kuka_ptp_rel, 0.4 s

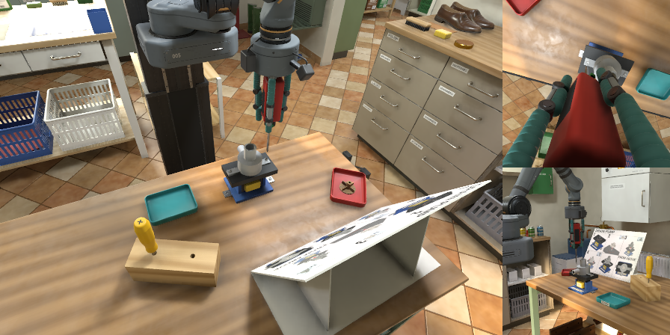R joints -43 42 23 116 -12 48 108, 498 115 230, -1 1 -100, 86 -51 -1, 47. Torso joints 851. Base. Camera 1006 -186 637, -64 32 -70, 43 90 2

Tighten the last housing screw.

PTP_REL {A1 -0.33, A2 0.92, A3 2.88, A4 1.21, A5 1.42, A6 -4.87, A7 0.71}
GRIP(37.7)
